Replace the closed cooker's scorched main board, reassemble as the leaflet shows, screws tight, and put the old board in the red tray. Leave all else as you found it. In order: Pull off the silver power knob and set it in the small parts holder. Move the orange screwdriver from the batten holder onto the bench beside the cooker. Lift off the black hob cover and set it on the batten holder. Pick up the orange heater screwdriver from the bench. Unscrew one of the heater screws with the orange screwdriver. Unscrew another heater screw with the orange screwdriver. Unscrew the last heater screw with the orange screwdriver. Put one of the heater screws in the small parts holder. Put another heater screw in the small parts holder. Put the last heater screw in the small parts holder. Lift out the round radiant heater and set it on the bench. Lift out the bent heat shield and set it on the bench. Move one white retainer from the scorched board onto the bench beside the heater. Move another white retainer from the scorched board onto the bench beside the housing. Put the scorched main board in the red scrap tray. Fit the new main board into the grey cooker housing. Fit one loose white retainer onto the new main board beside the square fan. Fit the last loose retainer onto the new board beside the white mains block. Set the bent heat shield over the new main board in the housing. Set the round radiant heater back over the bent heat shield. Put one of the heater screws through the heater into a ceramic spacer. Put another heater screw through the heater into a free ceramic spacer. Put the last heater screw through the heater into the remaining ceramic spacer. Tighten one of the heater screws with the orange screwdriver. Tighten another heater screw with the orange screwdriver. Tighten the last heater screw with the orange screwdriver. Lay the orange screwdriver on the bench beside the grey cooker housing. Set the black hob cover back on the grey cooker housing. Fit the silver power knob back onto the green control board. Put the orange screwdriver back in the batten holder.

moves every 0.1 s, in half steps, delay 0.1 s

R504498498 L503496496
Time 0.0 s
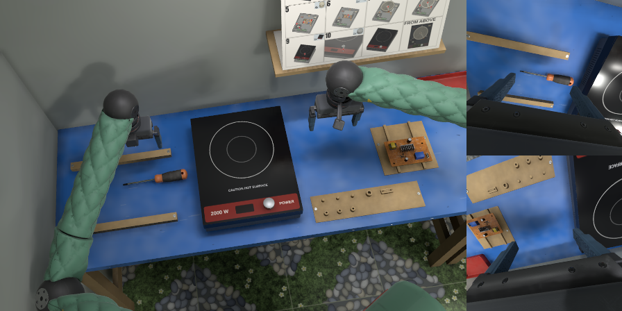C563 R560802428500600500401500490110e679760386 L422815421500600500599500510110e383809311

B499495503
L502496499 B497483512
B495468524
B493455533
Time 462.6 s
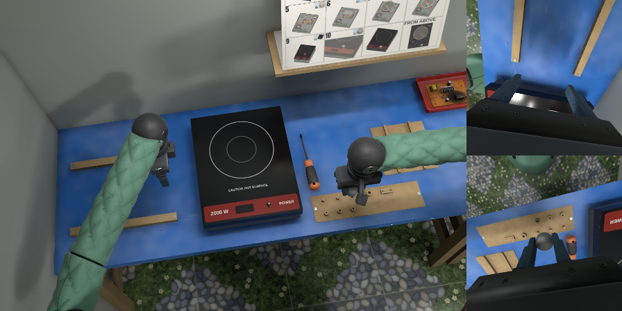C563 R569821386500600500401500486031e695768392 L441816404500600500486500599090e404769283

R394494489
R394494491
R394494491
R392494490
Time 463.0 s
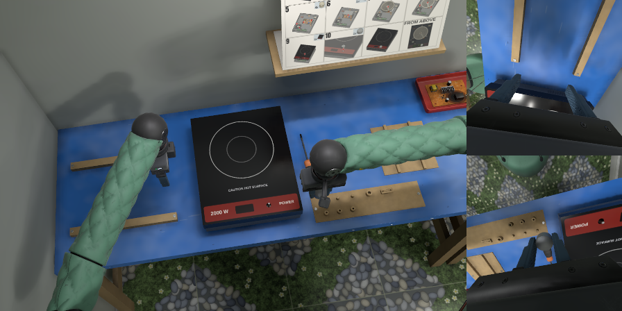C563 R546820384500600500401500486031e671772399 L441816404500600500486500599090e404769283

R392494490
R397494492
R415494491
R440494492
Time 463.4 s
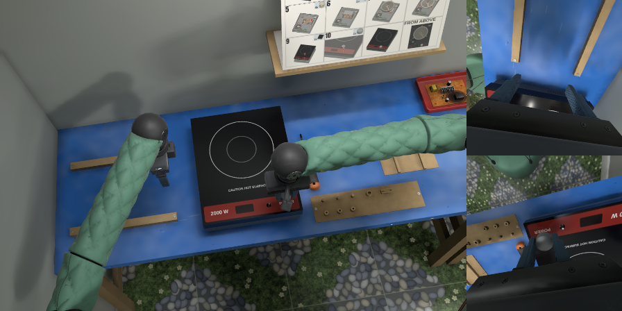C563 R523819382501600500401501486031e647773402 L441816404500600500486500599090e404769283

R471494497
hold
hold
R504498498
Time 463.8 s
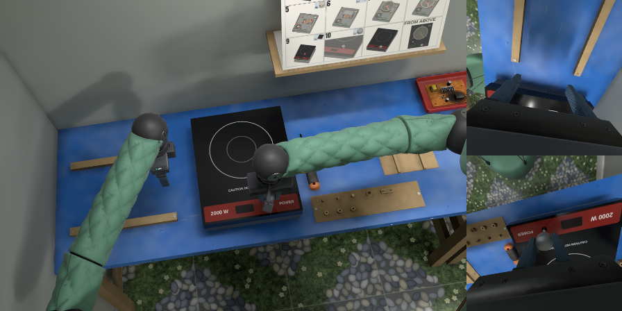C563 R515819382500600500401500486031e639773402 L441816404500600500486500599090e404769283

R501500497
R501512497
R501524497
R504528498
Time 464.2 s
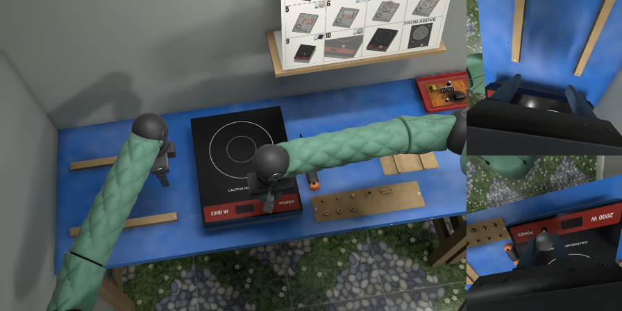C563 R515820382500600500401500486031e639773402 L441816404500600500486500599090e404769283

R504528498
R504526498
R504526498
R502518499
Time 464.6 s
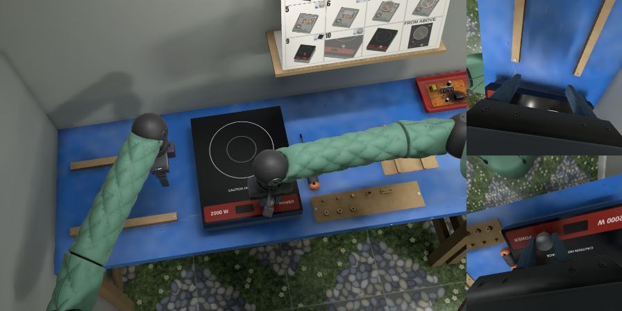C563 R515826381500600500401500486031e639776401 L441816404500600500486500599090e404769283

R502512499
hold
hold
hold
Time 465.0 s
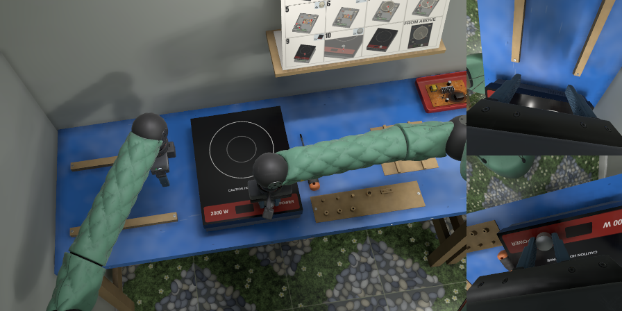C563 R515830381500600500401500486031e639777400 L441816404500600500486500599090e404769283

R504504498
R504510498
R502512499
R502508499
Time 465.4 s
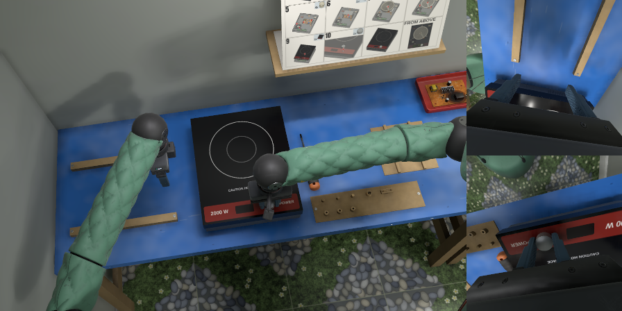C563 R515831381500600500401500486031e640778400 L441816404500600500486500599090e404769283

R502514499
R502518499
hold
hold
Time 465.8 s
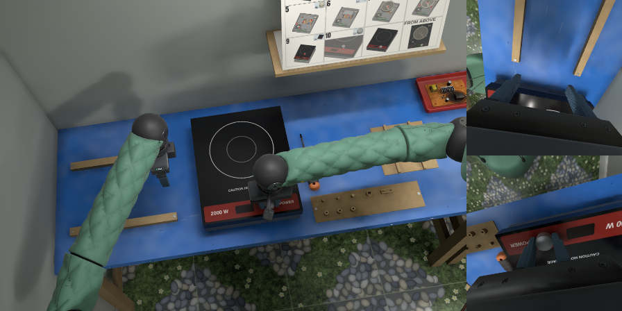C563 R515832381500600500401500486031e640778400 L441816404500600500486500599090e404769283

hold
R504508498 L502496499
R504500498500500500515
hold
hold
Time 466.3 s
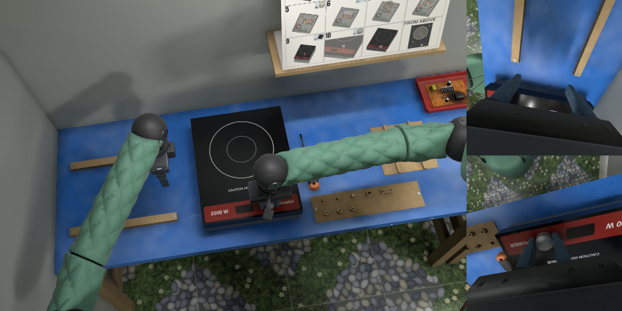C563 R515832382500600500401500486043e640778400 L441817404500600500486500599090e404769283

R503496496
R503488496 L508494498503502501460
R505466497 L531498500500512500500
R513444503 L560502503500524500500
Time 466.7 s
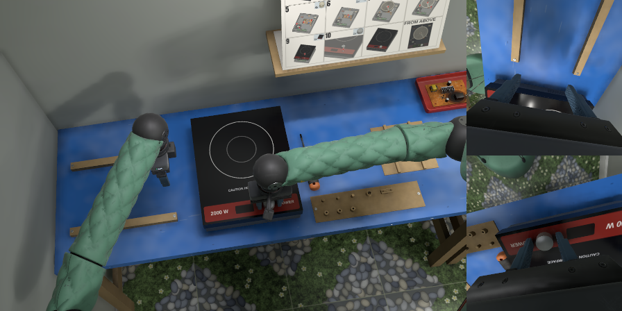C563 R515831381500600500401500486046e640778400 L442816404500600501487499599082e404769283

R543448514e535482507 L584506507500534500500e522516543
R577464524e571488502 L595506506500538500500e524516548
R599480526 L597506505500538500500
R605480530 L599506506500540500500
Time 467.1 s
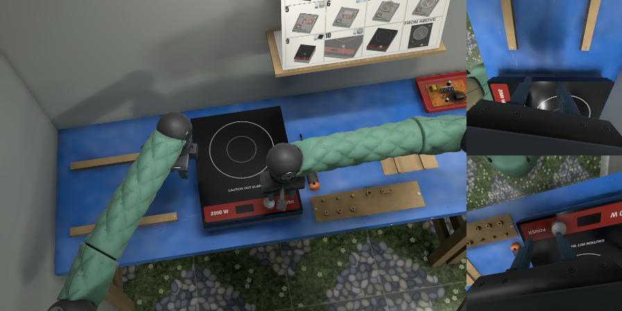C563 R525822385500600500401500486046e648774402 L458818406500600501512499599050e407771289

R605482530 L595508506500540500500
R602484529 L595506506500540500500
R603486531 L595508506500540500500
R603484531 L596506508500538500500e539516559
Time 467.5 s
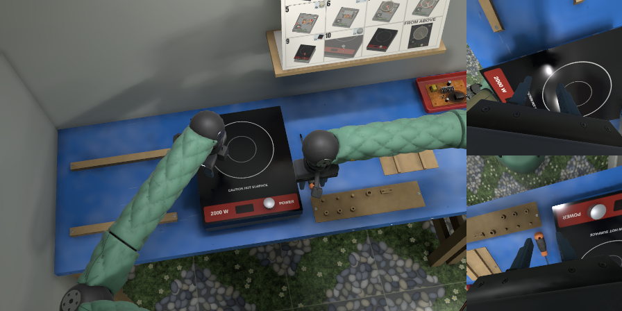C563 R547819392500600500401500486046e670769400 L478820407500600501540499592050e412776298

R603484531 L596506508500538500500e540512561
R605484530 L598506507500540500500e542512562
R605484530 L598508507500540500500
R602484529 L595506506500538500500
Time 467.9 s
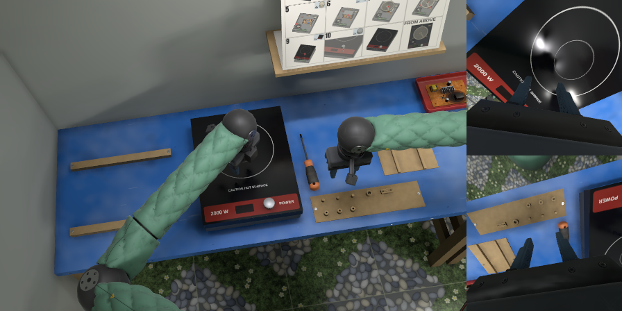C563 R568816398500600500401500486046e692764395 L498822409500600501564500577050e419778309

R605484530 L597508505500540500500
R605484530 L595506506500540500500
R600484530 L593508507500540500500
R598484529 L595508506500540500500e558506561
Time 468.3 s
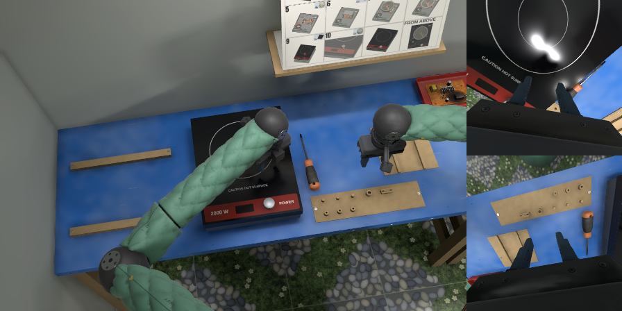C563 R590813405500600500401500486046e712757387 L518824411500600500583500555050e429781320

R579486523 L593508507500538500500e557504559
R557488516 L590506506500538500500
R529494508 L590510506500538500500
R508496503 L581512504500536500500
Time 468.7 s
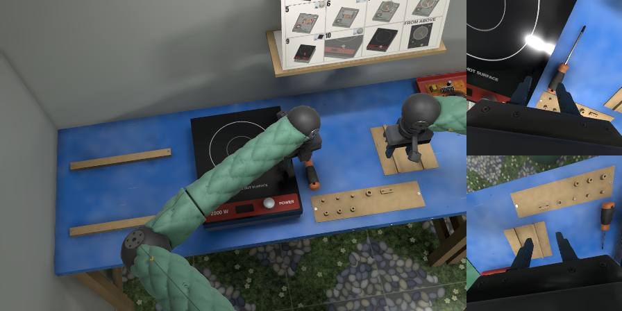C563 R606811410500600500401500486046e727752378 L538826413499600500596501529050e440782331

L557524502501526497500
L529532499501512497500
L508522498500504500500
hold
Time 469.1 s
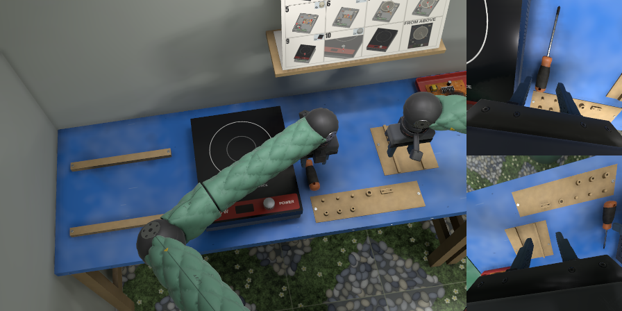C563 R606811410500600500401500486046e727752377 L549832414500600500599500514050e448785337

R498496496
hold
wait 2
L496498497
R494498496 L494498496
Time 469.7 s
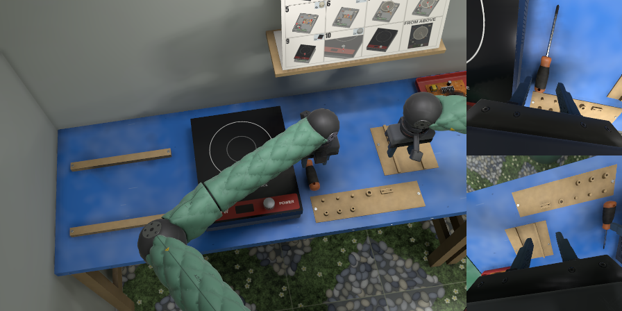C563 R606811410500600500401500486046e728752377 L549832414499600500599501514050e449785337

hold
R496496497
hold
hold
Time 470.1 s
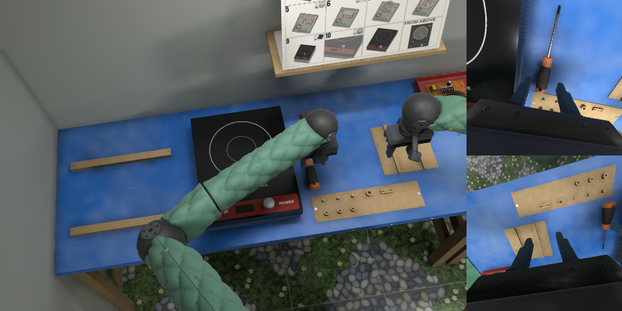C563 R605811410500600500401500486046e727752378 L548832414500600500599500514050e448785337

L498516496500498500494
L500536496500496500500
L500546496e509518495
L498546496e509516495
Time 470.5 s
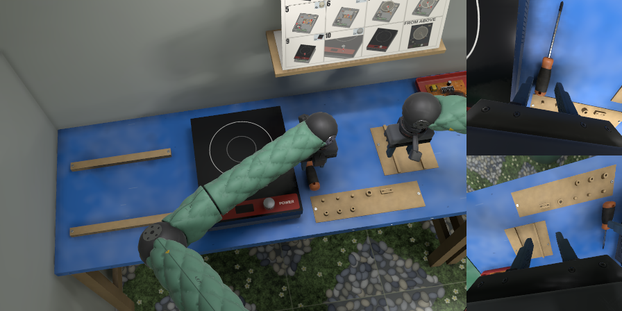C563 R605811410500600500401500486046e727752378 L548837414499600500599501516044e449787336

L496544497e509516495
L499542498
L501536497
L498530496
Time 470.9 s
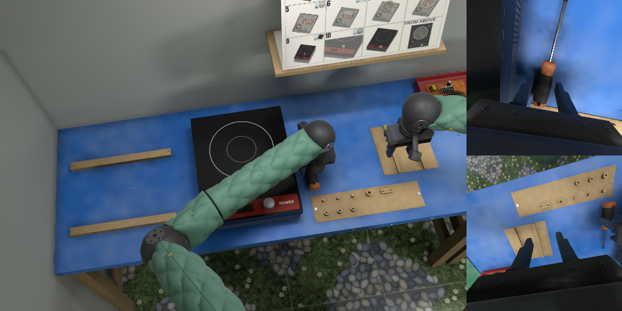C563 R605811410500600500401500486046e727752378 L548847414499600500599501516044e450790335

L498516496
hold
hold
L499496498502500499460
L499496498502500499460
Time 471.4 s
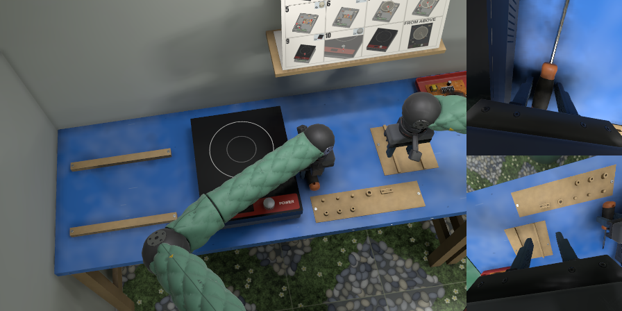C563 R605811410500600500401500486046e727752378 L548850413499600500599501516044e450792334

L499498498500500500460
L499498498500500500460
L499498498500500500490
L499498498500500500490
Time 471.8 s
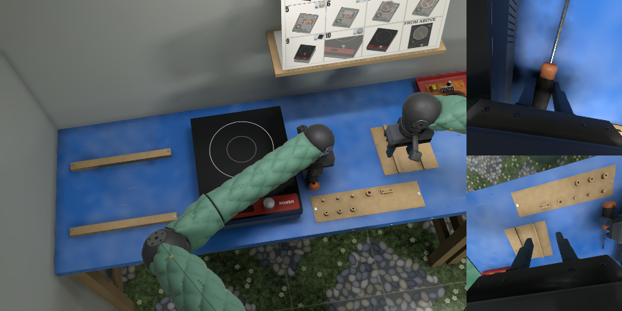C563 R605811410500600500401500486046e727752378 L548850413500600500599500516032e450792334

L499498498500500500490
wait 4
L499464498
L496430497
L492414497500496500500e490466516
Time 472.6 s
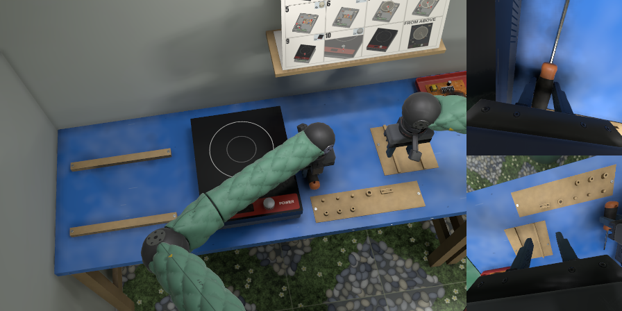C563 R605811410500600500401500486046e727752378 L548846414500600500599500516032e450791334

L485418496500492500500
L472426498500488500500
L458438497499484498500
L441456499500478500500
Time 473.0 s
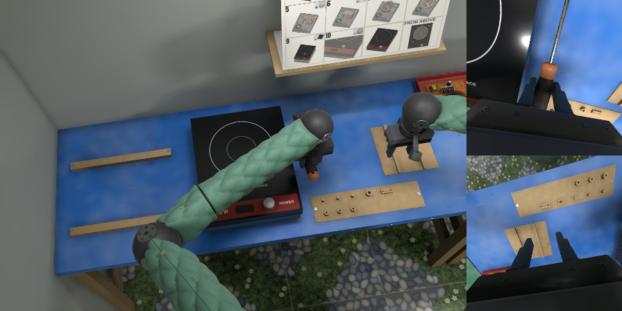C563 R605811410500600500401500486046e727752378 L544830413500600500597500522032e446785335

L428468499500472500500
L416482498500466500500
L407492498500462500500e456492462
L402496498500462500500
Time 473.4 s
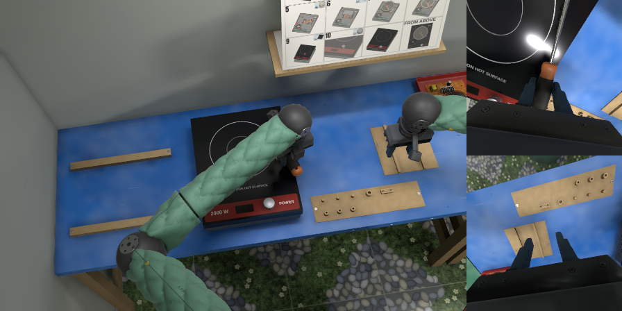C563 R605811410500600500401500486046e727752378 L528825413500600500590500543032e437782329

L404498497500462500500
L404498497500462500500
L404498497501462502500
L402496498501462502500
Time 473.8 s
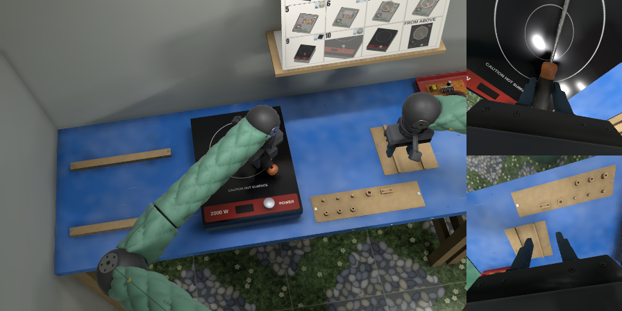C563 R605811410500600500401500486046e727752377 L508825413500600500575500566032e427781319

L404498497500462500500e469490462
L402496498500462500500e470488463
L402496498501460502500e473490464
L404498497501462502500e477494467
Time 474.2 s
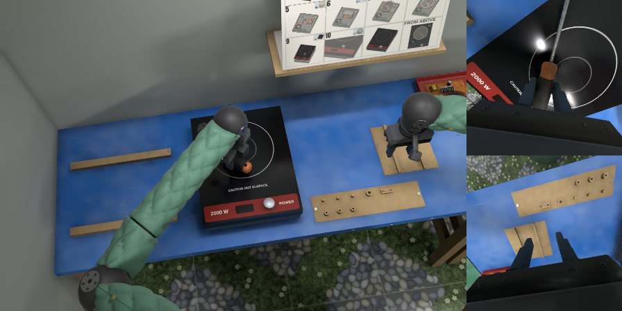C563 R605811410500600500401500486046e727752377 L488825413500600500554500584032e419779308

L402498498501462502500e477490469
L404498497500462500500
L407496498500462500500
L402496498500460500500
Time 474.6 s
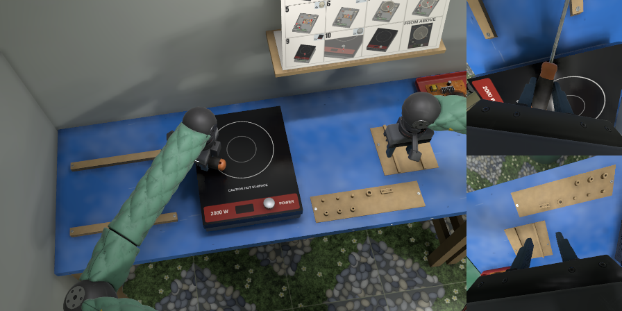C563 R605811410500600500401500486046e727752377 L468825413500600499528501596032e413776300

L402496498503460501500
L407500498501462502500
L416506498500466500500e492494488
L429522498500472500500
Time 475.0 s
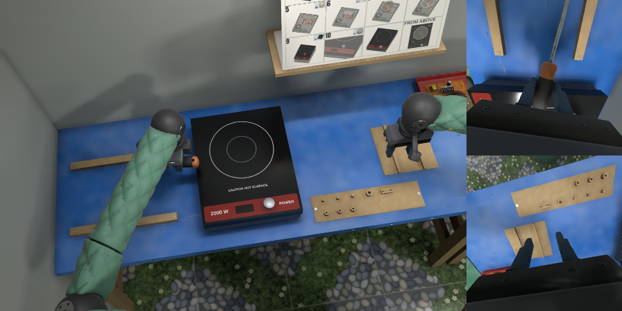C563 R605811410500600500401500486046e727752377 L448826413500600500500500600032e409775293

L450538498501480502500
L472560498501488502500
L488572499501494502500
L498578496
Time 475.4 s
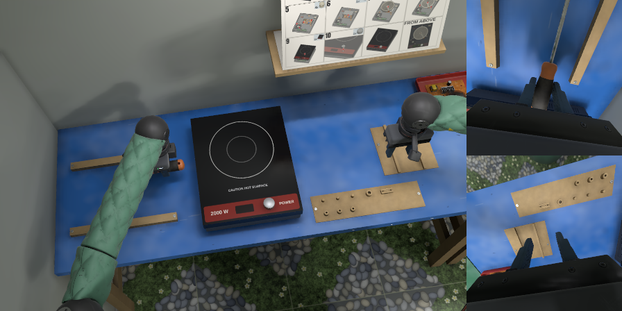C563 R605811410500600500401500486046e727752377 L438836413500600500487500599032e409776289

L501568497
L501552497
L502530499e512510514
L501510497
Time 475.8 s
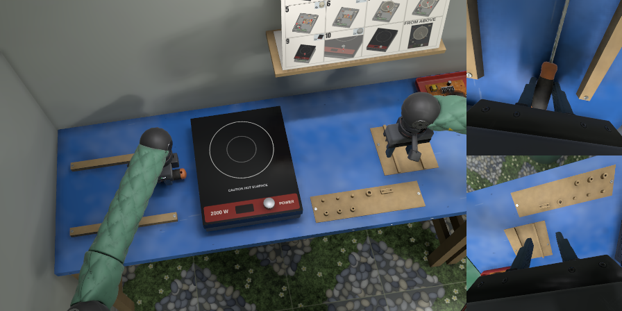C563 R605811410500600500401500486046e727752377 L438849413499600500487500599032e411782289

L501500497
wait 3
L502496499
L504496500
hold
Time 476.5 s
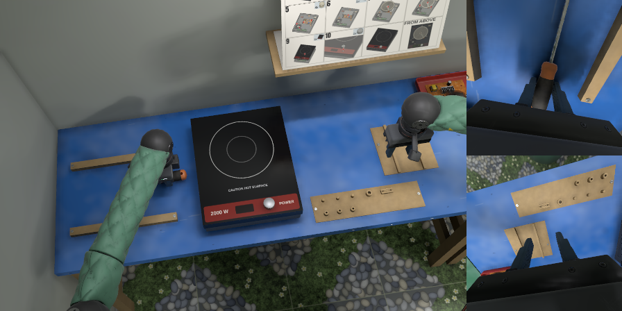C563 R605811410500600500401500486046e727752377 L438850413499600500487500599032e411781289

hold
hold
L501496497500500500512
hold
